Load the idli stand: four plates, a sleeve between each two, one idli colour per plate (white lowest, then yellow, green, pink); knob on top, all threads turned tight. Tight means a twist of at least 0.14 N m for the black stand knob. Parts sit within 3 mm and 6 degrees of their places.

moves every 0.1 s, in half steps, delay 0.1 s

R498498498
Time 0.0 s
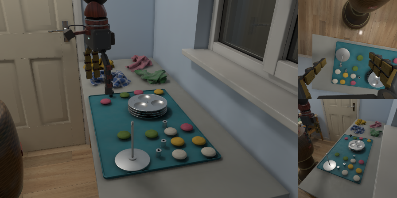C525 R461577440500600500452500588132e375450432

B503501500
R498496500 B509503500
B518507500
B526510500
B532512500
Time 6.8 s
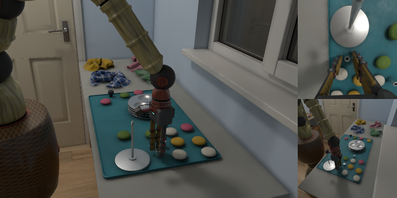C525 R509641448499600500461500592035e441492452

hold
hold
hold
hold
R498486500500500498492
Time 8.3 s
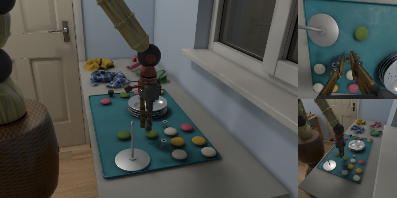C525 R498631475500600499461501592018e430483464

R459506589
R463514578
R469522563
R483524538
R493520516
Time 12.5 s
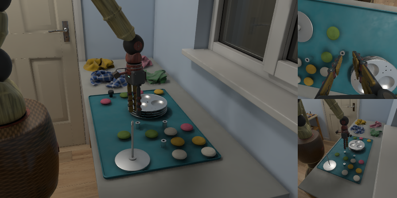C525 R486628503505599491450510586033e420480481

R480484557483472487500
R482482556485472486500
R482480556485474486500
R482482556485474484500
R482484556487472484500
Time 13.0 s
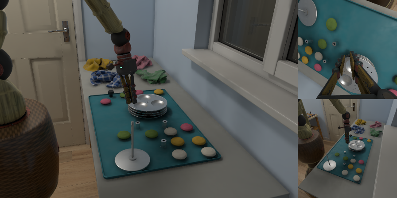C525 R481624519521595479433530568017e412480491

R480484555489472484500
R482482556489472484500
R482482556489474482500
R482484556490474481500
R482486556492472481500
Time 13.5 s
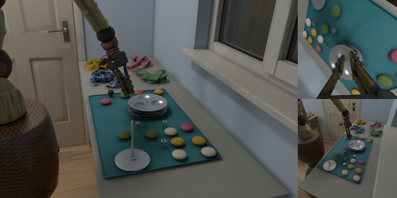C525 R476621535541588475425548544017e404481499

R483498550493474483500
R485510541495480485500
R492520522496488491500
R497520507
R500512498
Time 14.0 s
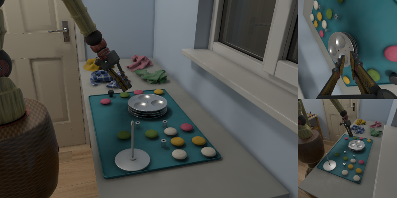C525 R472622547558579479426561526017e398485506

hold
hold
hold
hold
R503522495
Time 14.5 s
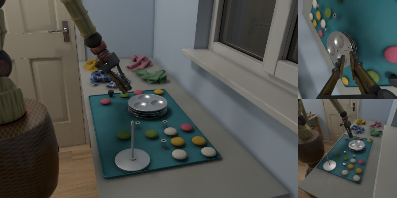C525 R472624547558579479425562526017e399486507

R505544493
R503550493
R501540496
R499528496
R495520495
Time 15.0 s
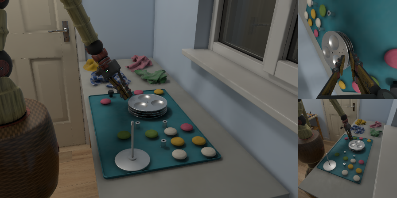C525 R474633547558579479425562526017e402492511

R486506503502498500500
R475500507
R469496508
R471498507500500498500
R488498500496500489500
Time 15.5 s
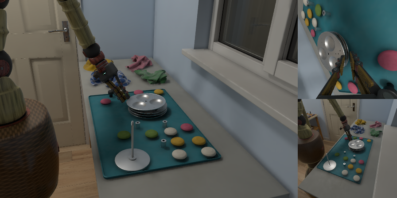C525 R469636548558579480425562526018e400494513

R505498495492500477500
R515498491488500470500
R515496493490500469500
R509496494494500481500
hold
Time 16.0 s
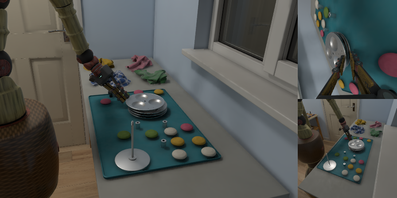C525 R470636548572564475439577521017e397501518

hold
R500496498
R500496500500500498500
R508498501496500487500
R514498501491500473500
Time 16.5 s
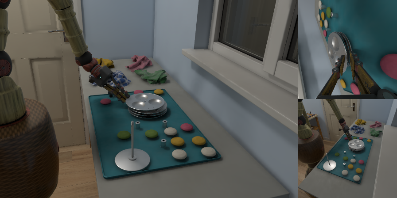C525 R470636548575561474442579520017e397502519

R512500500488500468500
R508498499490500465500
R503494495490500465500
R501492496490500467482
R501488496491500471500
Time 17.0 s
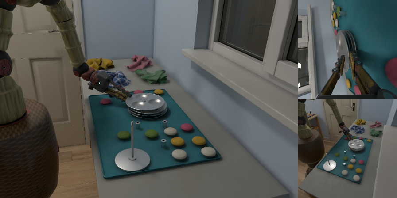C525 R473636548588536469466593512017e396516529

R502486498491498475500
R500482498494498481500
R497480496495500485500
R499472496495500485500
R499466496493500483500
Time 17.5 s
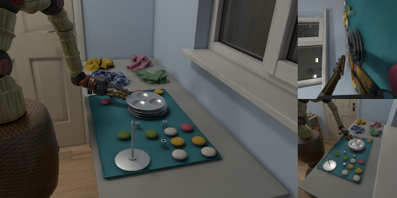C525 R473633548593515468485599505010e395525534

R497458496492500481500
R495448497495502483500
R497438484498502488500
R498432468499506494500
R496442436500510498500
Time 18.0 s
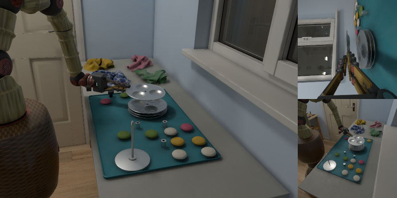C525 R473622547594501467499600500002e395524534

R496456411500516498500
R497466397500518498500
R497470395500520498500
R495472393500520500500
R494474391500520500500
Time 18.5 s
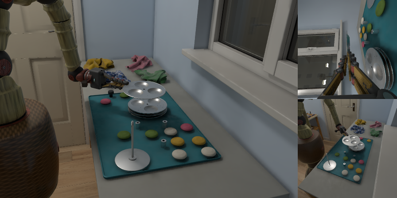C525 R472611525590501456499600500002e396512523

R494474391500520498500
R494474391500520498500
R495474393500520498500
R495474393498520500500
R495474393498520500500
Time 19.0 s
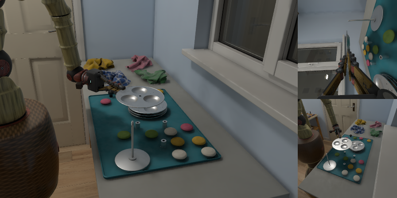C525 R471604497581501441499600501002e400504512

R495474395500520498500
R495474395500518498500
R494476399500518498500
R494486414500516500500
R496500432500512500500
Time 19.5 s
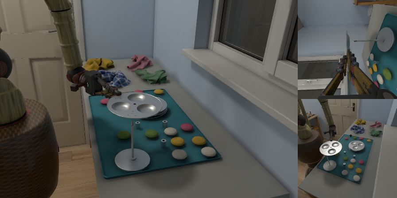C525 R470598470570501429500600500002e404497499

R497510460500508498500e527512501
R499514482
R499510496
hold
R499496496500500500500
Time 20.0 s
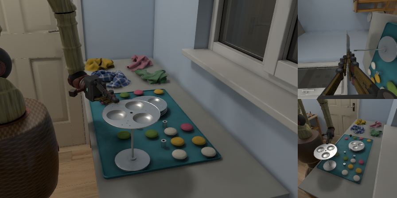C525 R469601461566500424500600500002e409499498

R499496496
hold
hold
hold
R502498498
hold
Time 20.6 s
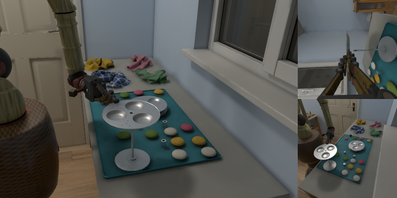C525 R469601461566500424500600500002e408498497

hold
hold
R501506496
R503514493
R501518494
R499514496
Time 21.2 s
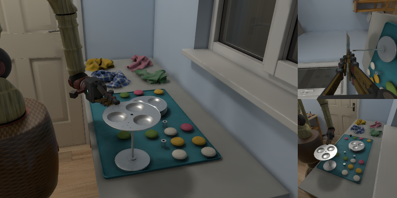C525 R470602460565500424500600500002e410500498

R498510498
R498506498
R499506496
R501504494
hold
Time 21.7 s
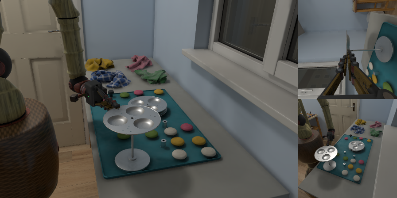C525 R470606460566500425500600500002e412503500

R500498498
hold
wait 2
R498500498
R496506501
R498510500
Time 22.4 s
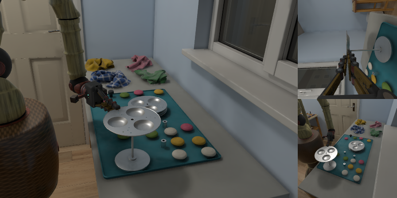C525 R470607460566500424500600500002e412504500

R498512498
R498510498
R498510498
R499506496500500500500
hold
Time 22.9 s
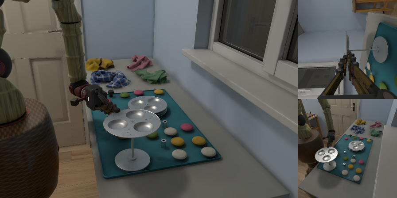C525 R470610460566500424500600500002e413507502

hold
hold
R499498496
hold
R499498496
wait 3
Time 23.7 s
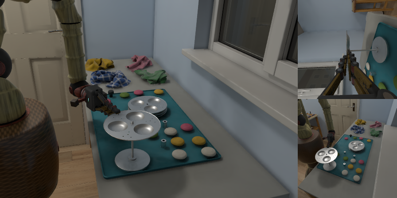C525 R470611460566500425500600500002e414507502

R499506496500500500510
R499516496
R499532496
R499544496
R499554496505500503500
R500556498510500508500
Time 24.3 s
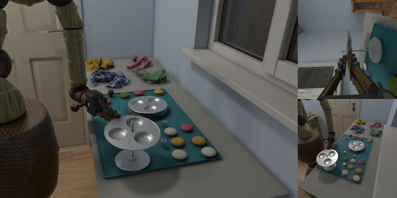C525 R470617460566500425500600500009e417514504

R499554496517500513500
R497554496522500518500
R498554498526500522500
R500552498526500522500
R500542498522500518500
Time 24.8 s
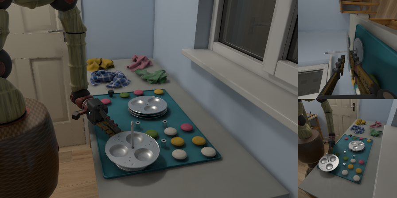C525 R470633460564519426487598515016e418516504

R500534500517500515500
R498522500512500512500
R500512498507500507500
R499504496505500503500
hold
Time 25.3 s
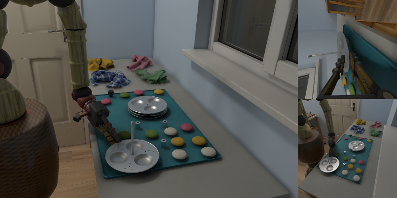C525 R470641460561537430476593528016e419513501

hold
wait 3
R500498500
hold
hold
hold
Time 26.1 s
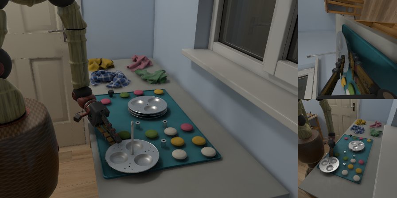C525 R470642460561538430475593528016e419512500

R491492506
R482484515
R472468527
R470454534502500502500
R493448530510498508500
R523452516519498517520
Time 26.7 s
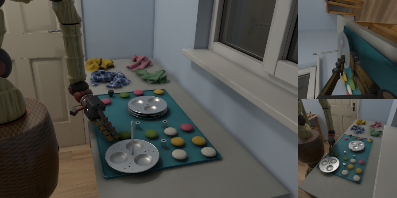C525 R465636466561538431475592529016e412506502

R547468500526498522500
R555482492527498526500
R555488492527498526500
R556488496527498526500
R556488494527496526500
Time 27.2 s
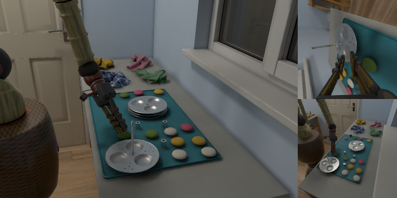C525 R476629467552563443457577547020e409488485

R555488492527496524500
R555488492527496524500
R555488492527496526500
R557488492527496526500
R557490492527496526500
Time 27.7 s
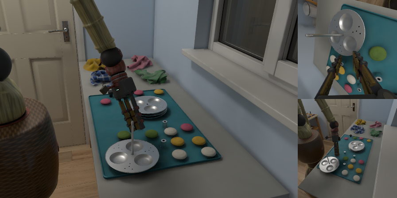C525 R491627465536586463440552561036e415478473

R555488492525496524500
R553488492525498524500
R552488493525496524500
R552490495525496526500
R548502497525496524500
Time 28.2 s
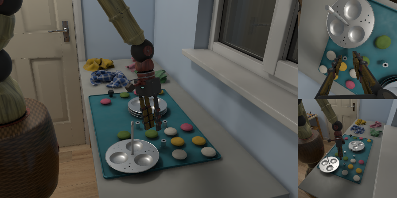C525 R506625463515598485430521568036e430476465

R540514499522496520500
R524522500512498512500
R508522501
R496512501502500500500
hold
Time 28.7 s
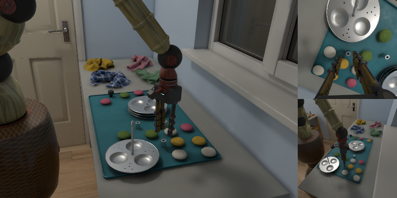C525 R516629463499600500427500568036e442485460

hold
R498498500
hold
hold
R496496503
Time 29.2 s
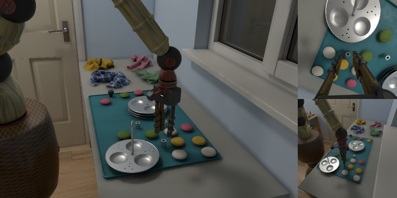C525 R515629463500600501427499568036e442485459

R494496503
hold
hold
R498496502
hold
R498504500
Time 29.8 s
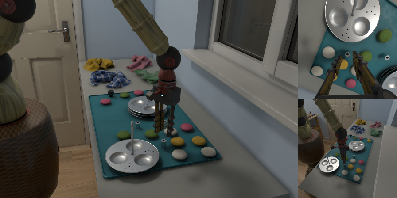C525 R515629463500600501427499568036e442485460

R496520501
R496536501
R496542503
R498536500498500498500
R496524501
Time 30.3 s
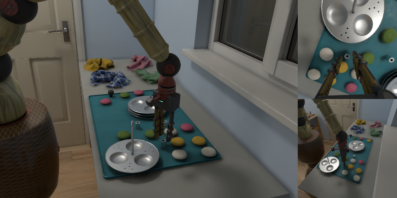C525 R515636463499600501427499568036e446489460

R496512501500500498478
R496504501
R498500500
hold
hold
